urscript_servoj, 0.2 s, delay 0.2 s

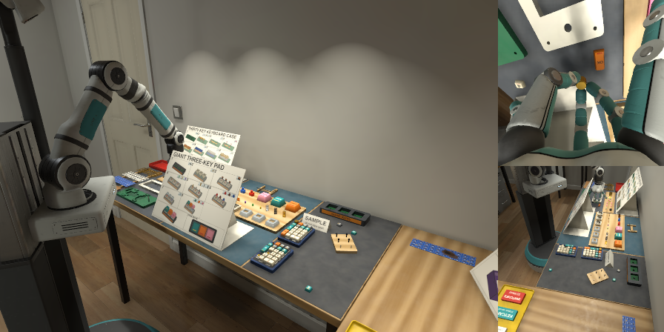R joints -44 31 110 -3 42 82, 417 335 51, -1 -6 -100, 82 -58 3, 15, tips 0 -15 147, 109 -36 133, 9 13 147, -9 13 147, -106 -34 135. Torso joints 667. Base. Camera 387 -1035 644, 25 91 -34, 96 -28 -2
servoj([-0.7696, 0.5433, 1.9204, -0.0513, 0.7246, 1.4225])
rq_move(231)
set_thumb([0.000, -0.015, 0.147])
set_index([0.109, -0.036, 0.133])
set_middle([0.009, 0.013, 0.147])
set_ring([-0.009, 0.013, 0.147])
set_little([-0.106, -0.034, 0.135])
set_torso([0.667])
set_base([0.000, 0.000, 0.0000])

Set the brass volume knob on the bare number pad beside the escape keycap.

servoj([-0.7706, 0.5368, 1.8781, -0.0492, 0.7749, 1.4158])
rq_move(237)
set_thumb([0.000, -0.013, 0.146])
set_middle([0.008, 0.011, 0.146])
set_ring([-0.008, 0.012, 0.146])
set_little([-0.110, -0.035, 0.132])
